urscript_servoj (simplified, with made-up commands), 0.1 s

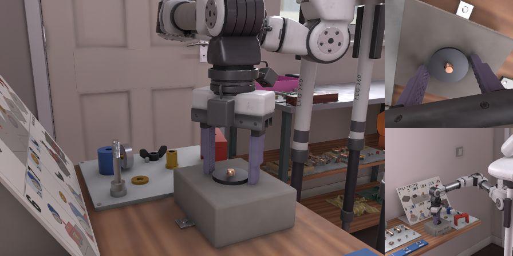R joints 27 98 -90 109 -82 88 -127, 657 221 65, -1 0 -100, -48 88 0, 63. Torso joints 559. Camera 934 616 256, -46 -85 -25, -88 47 0
servoj([0.4693, 1.7022, -1.5686, 1.9039, -1.4398, 1.5338, -2.2137])
rq_move(109)
set_torso([0.559])

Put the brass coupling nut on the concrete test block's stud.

servoj([0.4728, 1.7167, -1.5505, 1.9012, -1.4202, 1.5462, -2.1918])
